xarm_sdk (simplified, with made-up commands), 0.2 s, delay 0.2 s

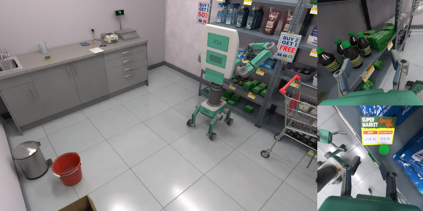R 480 -103 908, 26 14 -96, 60 -80 4, 52. L 424 57 631, 57 -79 -22, -81 -59 0, 94. Base. Camera -2103 -1137 1955, 56 60 -57, 73 -69 0
right.set_servo_cartesian([480.1, -103.1, 907.7, 177.5, -16.9, 37.6])
right.set_gripper_position(379)
left.set_servo_cartesian([424.1, 56.8, 631.0, -179.5, -77.3, -54.6])
left.set_gripper_position(689)
base.move(0.0, 0.0, 0.0)

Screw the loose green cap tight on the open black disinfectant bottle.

right.set_servo_cartesian([512.1, -105.3, 899.4, 179.7, -5.5, 48.1])
base.move(0.0, -0.1, 0.0)
